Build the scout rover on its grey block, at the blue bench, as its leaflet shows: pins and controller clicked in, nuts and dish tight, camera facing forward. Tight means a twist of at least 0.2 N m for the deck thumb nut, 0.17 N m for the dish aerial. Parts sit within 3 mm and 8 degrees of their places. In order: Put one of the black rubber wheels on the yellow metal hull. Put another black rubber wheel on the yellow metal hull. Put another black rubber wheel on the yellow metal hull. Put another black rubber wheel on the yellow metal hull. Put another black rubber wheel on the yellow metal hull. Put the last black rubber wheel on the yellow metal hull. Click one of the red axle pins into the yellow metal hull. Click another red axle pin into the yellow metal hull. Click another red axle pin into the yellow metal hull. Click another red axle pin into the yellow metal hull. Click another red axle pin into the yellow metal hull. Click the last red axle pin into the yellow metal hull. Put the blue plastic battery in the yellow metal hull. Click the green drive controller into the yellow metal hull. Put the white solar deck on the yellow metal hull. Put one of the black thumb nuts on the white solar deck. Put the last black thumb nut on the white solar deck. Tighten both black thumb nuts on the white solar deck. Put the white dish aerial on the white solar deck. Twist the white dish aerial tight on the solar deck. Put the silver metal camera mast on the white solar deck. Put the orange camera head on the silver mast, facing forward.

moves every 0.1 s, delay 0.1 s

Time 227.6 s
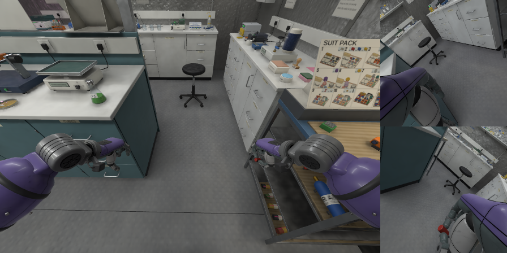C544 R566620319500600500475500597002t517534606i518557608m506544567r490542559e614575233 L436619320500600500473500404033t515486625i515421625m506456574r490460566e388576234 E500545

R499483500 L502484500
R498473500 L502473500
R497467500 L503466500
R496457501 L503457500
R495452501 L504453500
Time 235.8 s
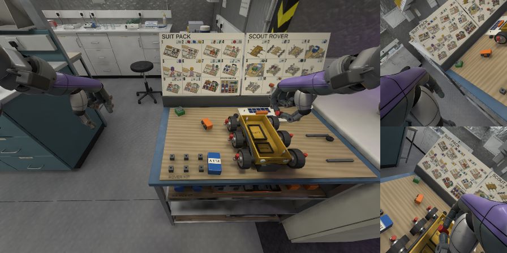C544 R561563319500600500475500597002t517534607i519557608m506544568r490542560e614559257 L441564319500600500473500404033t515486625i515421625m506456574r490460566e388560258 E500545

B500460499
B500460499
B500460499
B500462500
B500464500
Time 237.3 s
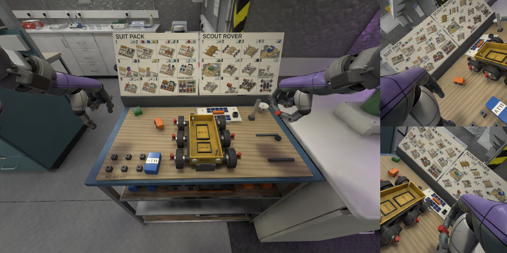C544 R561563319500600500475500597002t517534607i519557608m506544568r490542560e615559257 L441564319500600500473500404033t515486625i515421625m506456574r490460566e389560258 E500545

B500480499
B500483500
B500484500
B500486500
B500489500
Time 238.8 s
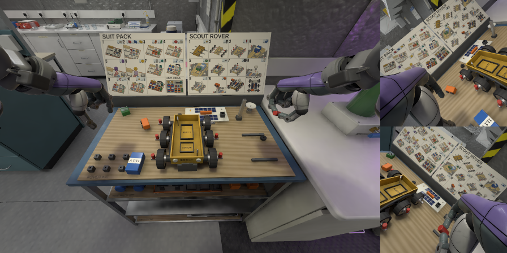C544 R560565321495600498475500597002t517534607i519557608m506544568r490542560e613561257 L441564319500600500473500404033t515486625i515421625m506456574r490460566e388560258 E500545

R486515519496500515500
R484517521495500516500
R483519523495499517500
R483519523495499518500
R483519523495500518500
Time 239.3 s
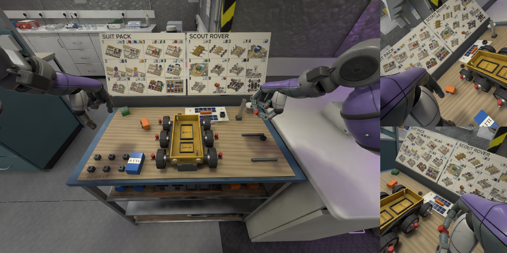C544 R551572331469594490474502597002t517534607i519557608m506544568r490542560e607569261 L441564319500600500473500404033t515486625i515421625m506456574r490460566e388560258 E500545

R484519522495501517500t501502499
R484519522495500517500r500500499
R483520523495500518500
R483519522495500518500
R482520522495500518500
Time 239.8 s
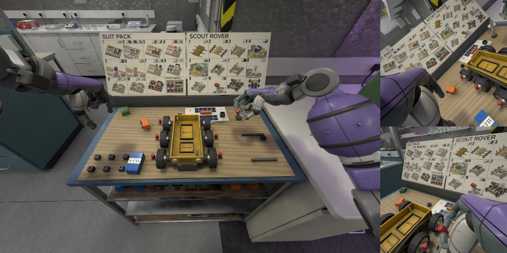C544 R541582343440578481473503596002t518533607i519557608m506544568r490542560e597578265 L441564319500600500473500404033t515486625i515421625m506456574r490460566e388560258 E500545

R483519522495500517500
R482520522495500517500
R482520522495501517500
R483519521495501516500
R486519518496500513500
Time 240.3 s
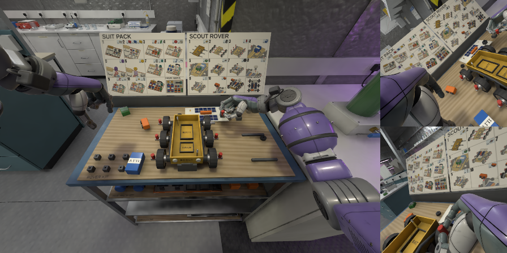C544 R531592354419552474471503596002t518533607i519557608m506544568r490542559e583584272 L441564319500600500473500404033t515486625i515421625m506456574r490460566e388560258 E500545

R487520513497500510500
R490518507498501506500t500503499
R493516503499501503500m500500499
R497509501m500500498r500500499
R499503501t500502499i500497499m500500499
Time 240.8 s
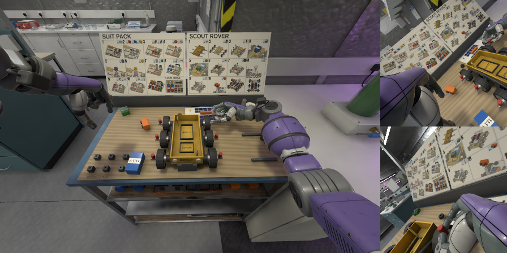C544 R525601360411536471471503596002t518533607i519557608m506544567r490542559e573584277 L441564319500600500473500404033t515486625i515421625m506456574r490460566e388560258 E500545

Rr499500500
R500500500m500500501r500500501
hold
R501501500501500500500
R501501500501501500500
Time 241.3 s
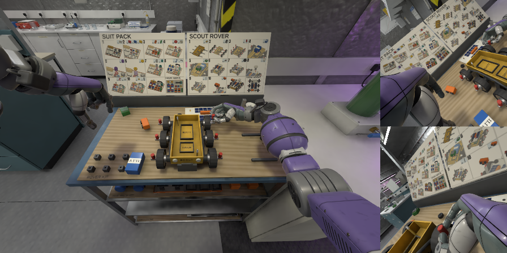C544 R524601360411537472471503596002t518533607i518557608m506544567r490542560e572584277 L441564319500600500473500404033t515486625i515421625m506456574r490460566e388560258 E500545

R501501500501501501500
R501501500501501501500
R501502500
hold
R500502500
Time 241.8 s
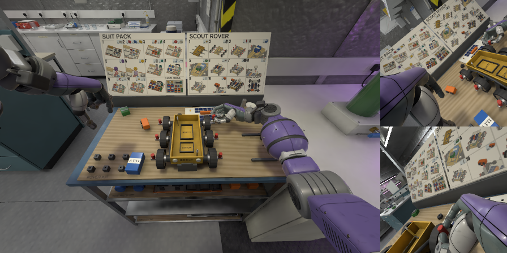C544 R525602360411536474472501596002t518533607i518557608m506544567r490542560e572585276 L441564319500600500473500404033t515486625i515421625m506456574r490460566e388560258 E500545

R500502500
R500503500
R500503500
hold
R500502500
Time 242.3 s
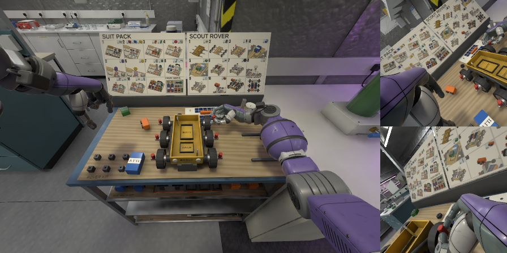C544 R525603360411536474472501596002t518533607i518557608m506544567r490542560e572585276 L441564319500600500473500404033t515486625i515421625m506456574r490460566e388560258 E500545

hold
R500500500
hold
hold
hold
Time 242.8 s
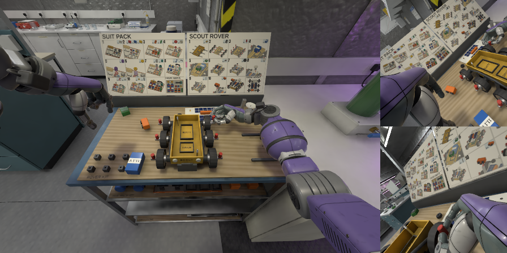C544 R525603360411536474472501596002t518533607i518557608m506544567r490542560e572585276 L441564319500600500473500404033t515486625i515421625m506456574r490460566e388560258 E500545

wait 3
R500500500501501499500
R500499501502502498500
R500500501502502497500
hold
R500501500
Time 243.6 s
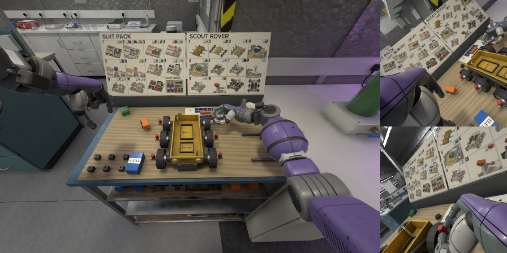C544 R525603361411539476474500597002t518533607i518557608m506544567r490542560e573586275 L441564319500600500473500404033t515486625i515421625m506456574r490460566e388560258 E500545

R500502500
hold
R500502500
R500502500
R500502500
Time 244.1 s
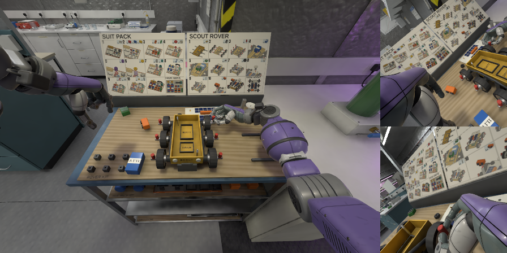C544 R525604361411540476474500597002t518533607i518557608m506544567r490542560e573586275 L441564319500600500473500404033t515486625i515421625m506456574r490460566e388560258 E500545

R500502500
R500503500
hold
R500499500t499503499i501496498
R500499500t498503499
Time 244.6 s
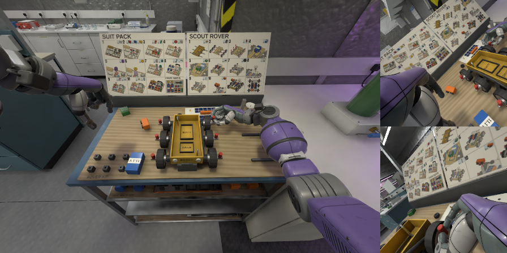C544 R525605361411540477474500597002t518533607i518557608m506544567r490542560e572586275 L441564319500600500473500404033t515486625i515421625m506456574r490460566e388560258 E500545

Rm500500499r500500499
hold
hold
hold
R500501500t500502499m500500501
R500502500r500500501
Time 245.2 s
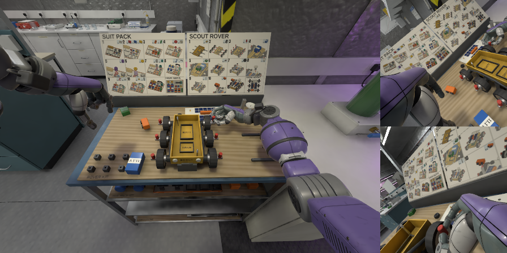C544 R525604361411540476474500597002t517533607i519557608m507544566r490542559e572586275 L441564319500600500473500404033t515486625i515421625m506456574r490460566e388560258 E500545

R500503500i500497498
R500503500
R500503500t499503499i500496498
R499504500t499504498i501495498m500500499r500500499
R499504499
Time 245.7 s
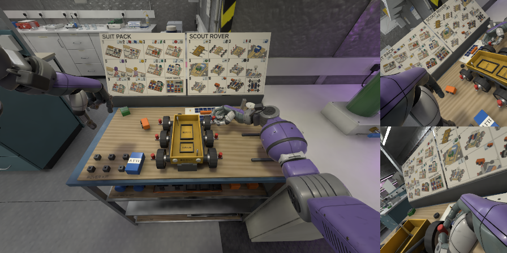C544 R525605361411540477474500597002t518533607i518557608m507544567r490542560e572586275 L441564319500600500473500404033t515486625i515421625m506456574r490460566e388560258 E500545

Ri501495497m500500498r500501498
Rm500501497r500501498
R500502500r500501498
hold
Rt500502499i501497498
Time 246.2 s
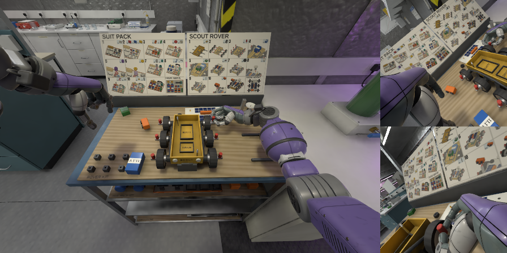C544 R525606361411540477474500597002t518534606i519557608m507545564r490543557e572586275 L441564319500600500473500404033t515486625i515421625m506456574r490460566e388560258 E500545

R500501500t500501500i500499500m500499501r500500501
Rt500499500i500501500
Rt500498500i500502500
Rt500497501i500502500
R499500500t500496501i500503500
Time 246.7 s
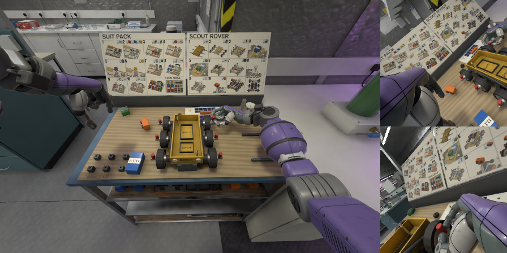C544 R525606361411540477474500597003t518533606i519558608m507544564r490543558e572586275 L441564319500600500473500404033t515486625i515421625m506456574r490460566e388560258 E500545

R499499500t499493500i499509500m500500503r500499503
Rt498491499i498512500m500500506r500499505
R502499500t499494499m500500506r500498506
R505498501m500500506r500499505
R508497502m500500504r500499503
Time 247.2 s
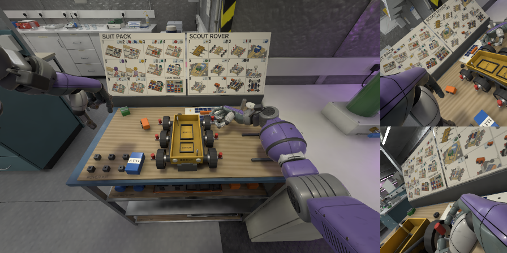C544 R525606361411540476474500597018t517524606i517569608m507544568r490542561e572586275 L441564319500600500473500404033t515486625i515421625m506456574r490460566e388560258 E500545

R509497503
R509497503m500500502r500500501
R509497503r500500501
R507498502
hold
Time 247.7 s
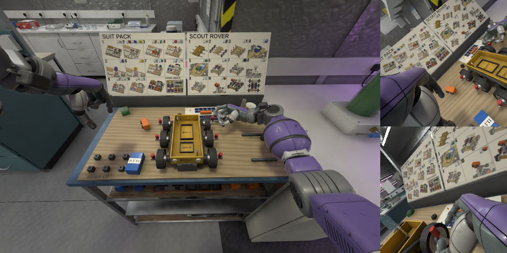C544 R529604362411540476474500597020t517523606i517572608m507544574r490541566e574584277 L441564319500600500473500404033t515486625i515421625m506456574r490460566e388560258 E500545

hold
hold
R504493501
R508487502501500499500
R507485501501501495500
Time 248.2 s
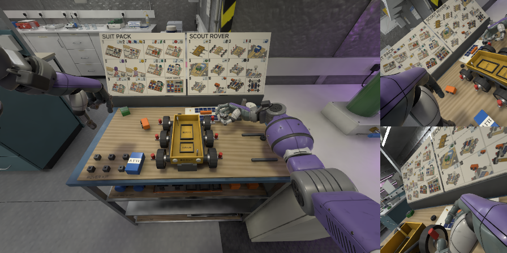C544 R531602362411540477474500597020t517523606i517572608m507544574r490540566e574583277 L441564319500600500473500404033t515486625i515421625m506456574r490460566e388560258 E500545

R504488500501501490500
R501489499502502486500
R499490499503503484500
R498491499503503483500
R497491499502503483500
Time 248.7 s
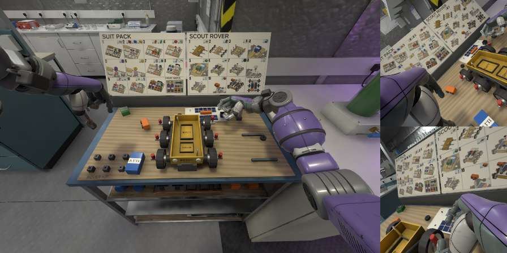C544 R533597362422559481478502598020t517523606i517572608m507544574r490540566e580582275 L441564319500600500473500404033t515486625i515421625m506456574r490460566e388560258 E500545

R496491499502503482500
R496492499503502482500
R495493498503502482500
R495493498502503482500
R495493498502503482500
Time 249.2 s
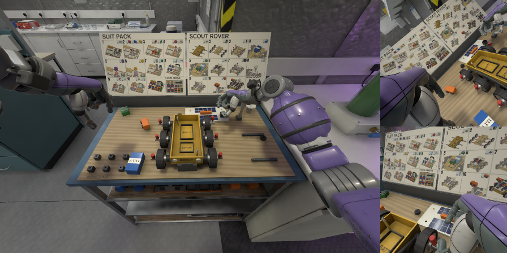C544 R532593362444582488484504599020t517523606i517572608m507544574r490540566e584579276 L441564319500600500473500404033t515486625i515421625m506456574r490460566e388560258 E500545

R495493499502503481500
R495493499502502481500
R494493499503502482500
R494494498503503482500
R495494498503503482500
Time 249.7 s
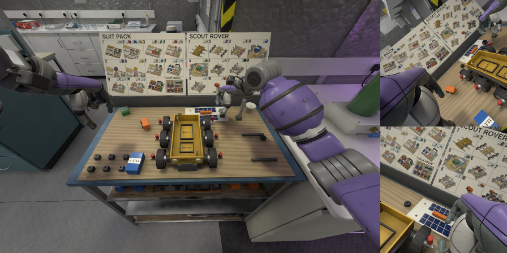C544 R530591362474596494491504600020t517523606i517572608m507544574r490540566e582573281 L441564319500600500473500404033t515486625i515421625m506456574r490460566e388560258 E500545

R495494498502503482500
R495494499502502483500
R495495499502502485500
R496496499502502487500
R497497499501502490500
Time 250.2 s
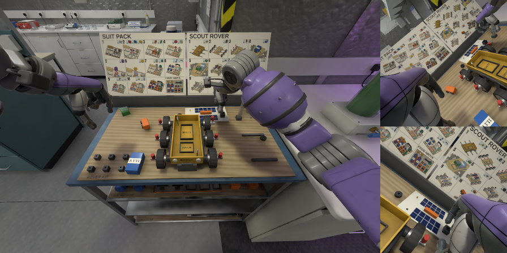C544 R529588361504600499497501600020t517523606i517572608m507544574r490540566e577568287 L441564319500600500473500404033t515486625i515421625m506456574r490460566e388560258 E500545

R498498500501501493500
R499499500501500496500
hold
R500500500
hold
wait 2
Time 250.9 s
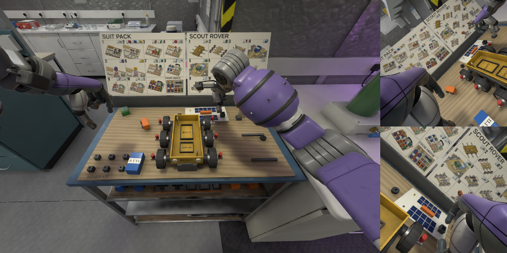C544 R528587361513599500498500600020t517523606i517572608m507544574r490540566e574566289 L441564319500600500473500404033t515486625i515421625m506456574r490460566e388560258 E500545

Rt500499501i500501502
Rt501495509i499508510
Rt502483516i498520516
Rt500472516i499527514
Rt499472508i500521506
Rt498483501i501511500
Rt497492499i500506499
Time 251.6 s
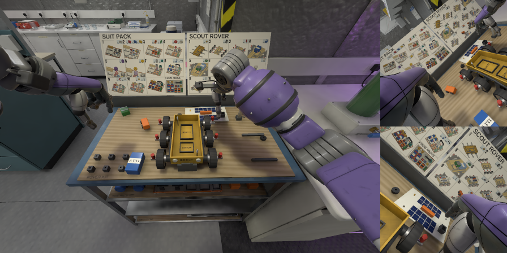C544 R528587361513599500498500600065t517493624i515601625m507544574r490540566e574566289 L441564319500600500473500404033t515486625i515421625m506456574r490460566e388560258 E500545

Rt498497499
hold
Rt500499500
Rt500507502i500498501
R499502500t500513501i500493501
R498504500t500515501i500488501
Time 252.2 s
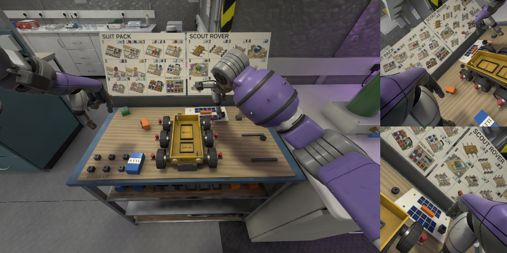C544 R528587361513599500498500600068t515491624i515603624m507544574r490540566e574566289 L441564319500600500473500404033t515486625i515421625m506456574r490460566e388560258 E500545

R498505500t500511500i500487501
R498505500t500511500i500488500e500499500
R498506500t500512500i500488500e500499500
R498505500t500512500i500490500
R497506499t500511500i500489500
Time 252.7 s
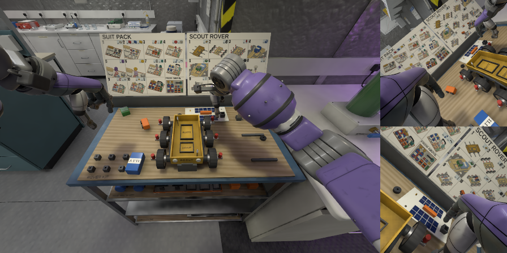C544 R527590361513599500498500600037t515512625i515583626m507544574r490540566e574567288 L441564320500600500473500404033t515486625i515421625m506456574r490460566e388560258 E500545

R497505500t500509500i500488500
R498505500t500501500i500496500
R498505500t501508498i501490498m500500499r500500499
R498505500t500499500i500497500m499500500r500499500
R497505500t500503500
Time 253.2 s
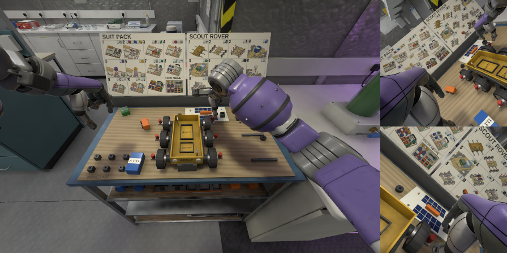C544 R526593361513599500498500600019t515523624i516569625m507544574r490540566e573568288 L441564320500600500473500404033t515486625i515421625m506456574r490460566e388560258 E500545

R497505500t500508499i500492499m500500499r500500499
R498505500t502525493i503476492m500500497r500500497
R499503500t499500500i499500500m500500501r500501500
Rt499493502i499510502
Rm500500502r500500502
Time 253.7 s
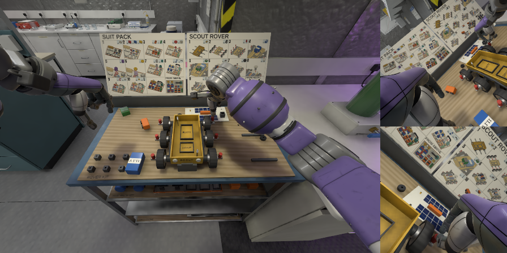C544 R525595361513599500498500600002t516534622i516558623m506544573r490540565e573569288 L441564320500600500473500404033t515486625i515421625m506456574r490460566e388560258 E500545

hold
hold
R500503500500500499500
R500507499500501498500
R500509499
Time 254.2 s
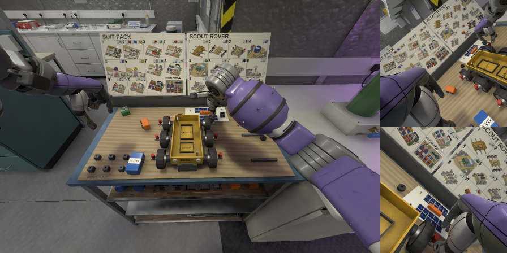C544 R525595361514599500498500600017t515524625i515569625m506544574r490540566e572569288 L441564320500600500473500404033t515486625i515421625m506456574r490460566e388560258 E500545

R500509500500500498500
R500509500
R501509500
R501506500
hold
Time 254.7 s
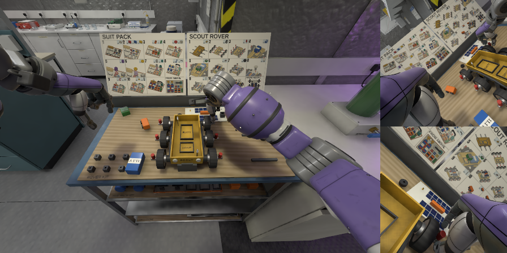C544 R525600361516599500498500600017t515524625i515569625m506544574r490540566e572571287 L441564320500600500473500404033t515486625i515421625m506456574r490460566e388560258 E500545

hold
Rt500504500i499498500
Rt500506500i499496500
Rt500506500i500495500
Rt500505500i500495500
Rt500505500i501495500
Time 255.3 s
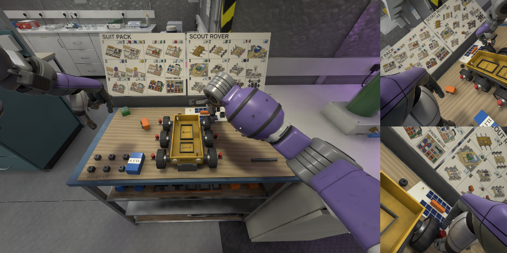C544 R525600361516599500498500600011t515529625i515566625m506544574r490540566e572572287 L441564320500600500473500404033t515486625i515421625m506456574r490460566e388560258 E500545

Rt500505500i500495500
Rt500505500i501495500
Rt500505500i500495500
Rt500502499i500498499
Rt501505498i501494498m500500499r500500499
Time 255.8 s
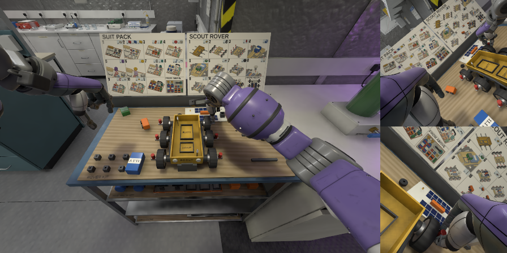C544 R525600361516599500498500600002t515535625i515560626m506544574r490540566e572571287 L441564320500600500473500404033t515486625i515421625m506456574r490460566e388560258 E500545

Rt501510496i502490496m500500497r500500497
hold
Rt501510497m500500497r500500497
Rm500500497r500500497
Rm500500497
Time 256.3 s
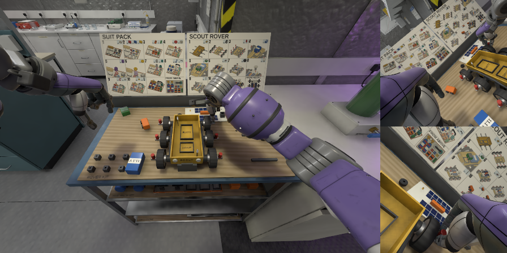C544 R525600361516599500498500600001t515536624i516559625m506544571r490540563e572572287 L441564320500600500473500404033t515486625i515421625m506456574r490460566e388560258 E500545

Rm500500497r500500497
hold
Rm500500497r500501497
hold
hold
Rm500500497r500501498
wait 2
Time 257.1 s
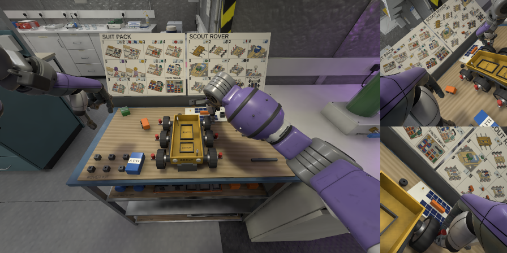C544 R525600361516599500498500600001t515536624i516559625m506544565r490541557e572572287 L441564320500600500473500404033t515486625i515421625m506456574r490460566e388560258 E500545

Rm500501499r499501499
hold
hold
R501500500500500503500
R503500500500500507500
R504500499499500509500
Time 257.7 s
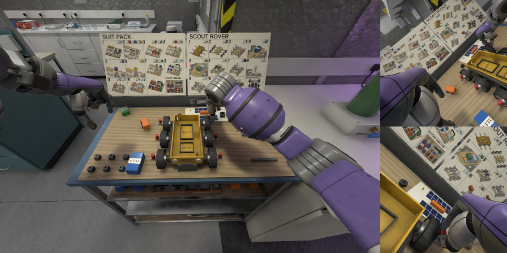C544 R526600361514599500498500600001t515536624i516559625m506545563r489543555e572572286 L441564320500600500473500404033t515486625i515421625m506456574r490460566e388560258 E500545

R504500499500500511500
R503500499500500509500
R502502500
R501504500
R500505500
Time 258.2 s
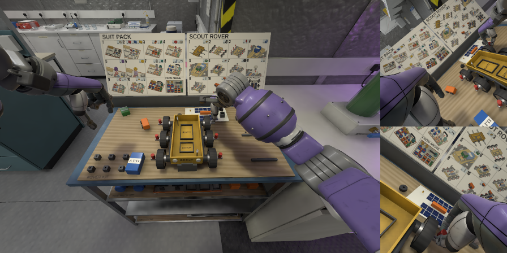C544 R526601361500600500498500600001t515536624i516559625m506545563r489543555e577574283 L441564320500600500473500404033t515486625i515421625m506456574r490460566e388560258 E500545

R500506500
R500506500t503510497
R500506499
hold
hold
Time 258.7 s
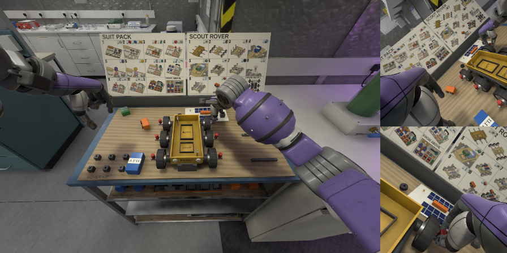C544 R526602360500600500498500600001t516536624i516559625m506545563r489543555e576575283 L441564320500600500473500404033t515486625i515421625m506456574r490460566e388560258 E500545

R500504500500500500500t502513496i501489497r500500501
R500506500501500500500t503521492i503480493m500500501
R501507499t504527488i505475489
R501508499501500500500i505474488
R501509499501500500500m500500499
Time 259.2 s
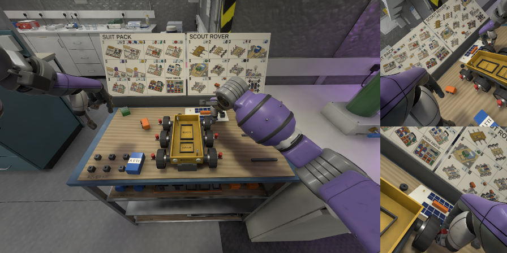C544 R526603361500600502498498600000t516538624i516559625m507545564r489543556e577575282 L441564320500600500473500404033t515486625i515421625m506456574r490460566e388560258 E500545

R500510498501500500500i505474488
R500511498r500500499
R500511499500500499500
R500508499
R500508499
